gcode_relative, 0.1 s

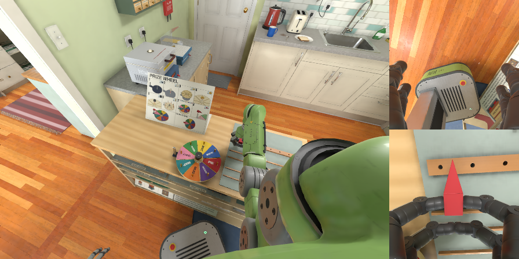R 439 -403 903, 0 -1 -100, -67 -75 0, 16, tips 19 -16 130, 18 16 130, -18 7 126, -18 -6 126. L 163 427 688, 0 0 -100, 95 -30 0, 126, tips 18 74 147, 18 -74 147, -18 -74 147, -18 74 147. Base. Head -20 52. Camera 103 8 1616, 58 -23 -79, -34 -94 2

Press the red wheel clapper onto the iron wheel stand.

T1 G91 G1 X4.3 Y17.2 Z13.0 A-0.2 B0.1 C-3.3 S1.5
T1 M100 (middle) 0.0 0.7 1.3
T1 M100 (ring) 0.0 -0.7 1.1
